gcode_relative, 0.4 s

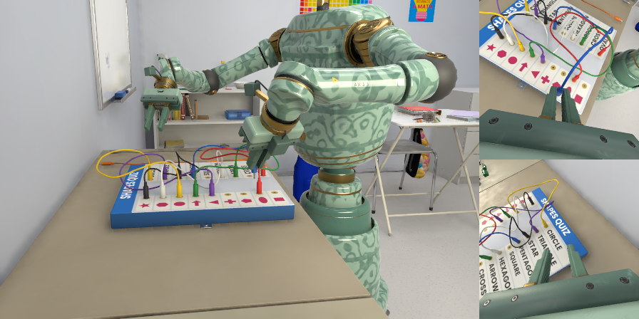R 623 -39 149, 40 58 -71, 81 -58 -1, 30. L 500 372 135, 3 -61 -79, -100 -6 1, 11. Base. Camera 859 1096 359, -39 -88 -26, -91 40 1

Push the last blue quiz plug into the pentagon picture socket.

T2 G91 G1 X-5.5 Y-54.9 Z-42.4 A-5.9 B-0.2 C-10.1 S0.0
